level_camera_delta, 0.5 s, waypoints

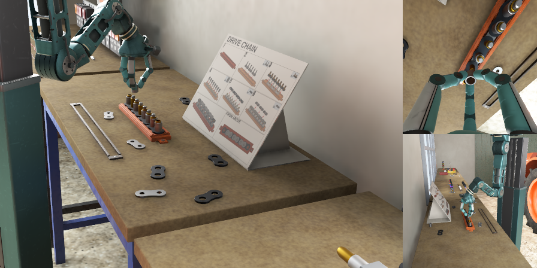R -192 453 1626, 3 100 0, -91 2 -41, 17, tips 0 -14 152, 15 9 152, -16 9 152. Base. Camera 551, 1 35 94, 100 -4 0

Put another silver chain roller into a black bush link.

R494508498499499502486t500508496i488493494m510494494 B500500500
